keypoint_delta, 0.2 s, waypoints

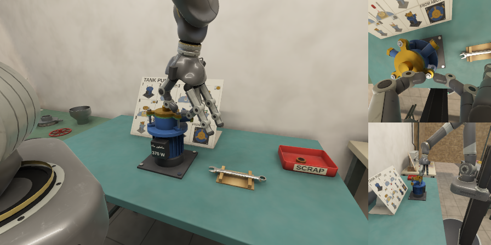R -19 171 525, -17 97 19, 79 25 -56, 14, tips 0 -20 157, 30 125 157, 0 17 160, -30 125 157. Camera 371, -1 36 93, 100 2 0

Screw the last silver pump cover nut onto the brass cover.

R500500500506502495494498505t500505500i500500500m500496500r500499500
